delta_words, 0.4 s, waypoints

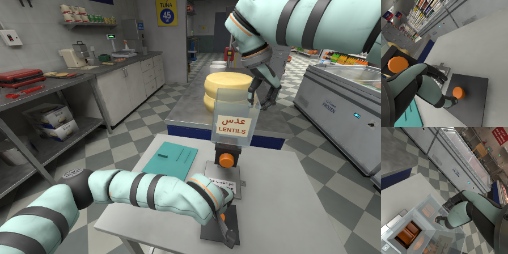R 181 181 370, -19 98 4, 96 19 -18, 7, tips 13 29 104, 17 48 104, 4 49 104. L 90 451 219, 0 100 0, -68 0 -73, 44, tips 12 -11 104, 17 -67 105, 4 -68 105. Base. Head 3 23. Camera 529, -1 56 83, 100 1 0

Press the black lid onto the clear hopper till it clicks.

R up 3 open 15t500493500i500508501m499507501 L down 2t501500500i500500500m501500500 E499500
